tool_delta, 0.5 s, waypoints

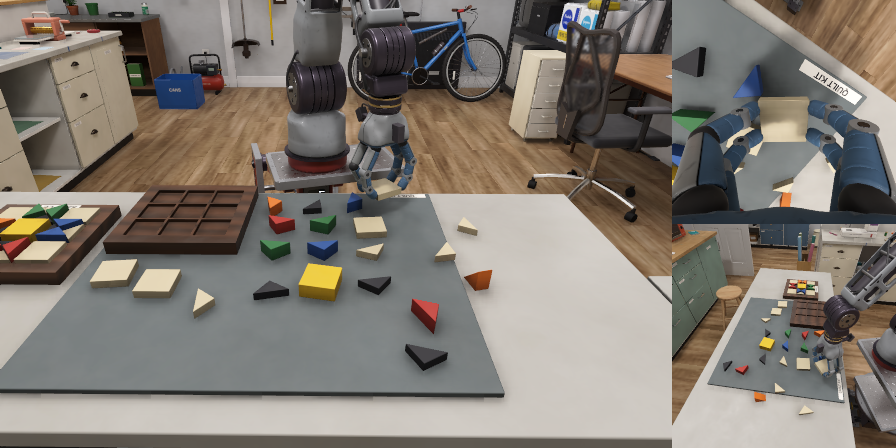R 92 374 800, 2 100 2, 86 -3 51, 51, tips 18 -33 147, 18 34 146, -18 34 146, -18 -34 147. Camera 443, 0 50 86, 100 0 0

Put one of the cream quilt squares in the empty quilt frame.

R571331493498502535485t500508498i500487498m500487498r500513497
